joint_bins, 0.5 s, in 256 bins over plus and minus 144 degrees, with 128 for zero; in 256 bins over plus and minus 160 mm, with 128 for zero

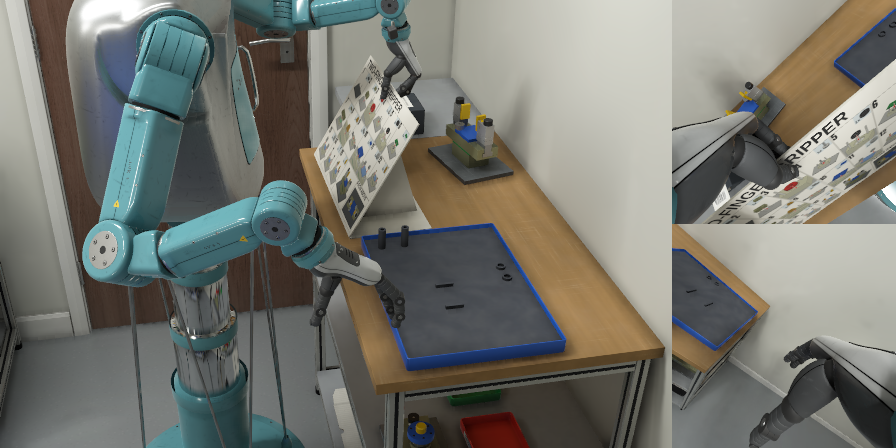R joints -22 29 46 124 53 -83 -15, 287 -482 1093, 0 0 -100, 100 0 0, 96, tips 15 -12 123, 21 106 124, 4 106 125. L joints 40 46 -32 92 53 -99 32, 437 346 1092, -50 -8 -86, -85 -15 51, 1, tips 15 -35 124, 24 -50 126, 6 -52 125. Torso joints 514. Base. Camera 196 -1518 1888, 5 85 -52, 100 -7 -1

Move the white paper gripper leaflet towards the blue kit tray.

128 128 128 128 128 128 128 255 128 128 128 128 128 128 128 128 128 128 128 128 128 128 128 128 119 128 145 128 128 107 127 128 109 128 128 128 128 128
